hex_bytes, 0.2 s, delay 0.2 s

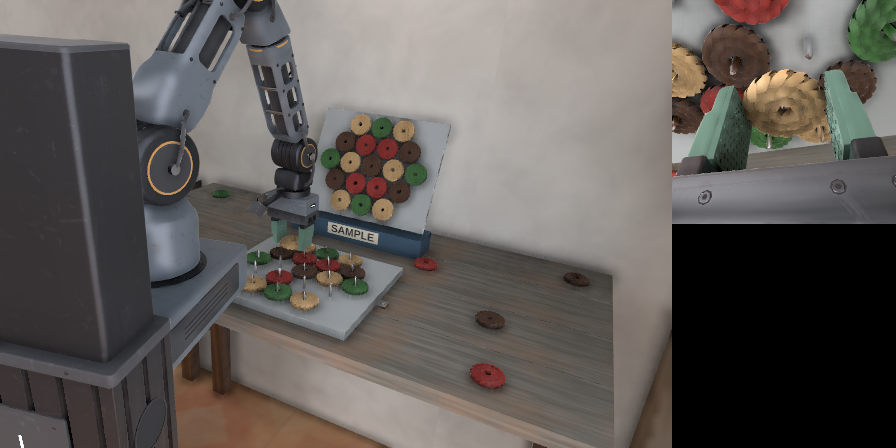R -68 437 990, 0 100 0, -87 0 48, 53. Base. Camera 524, 2 37 93, 100 -6 0

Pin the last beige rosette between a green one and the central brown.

8037F97FD80080080088880D8007F6
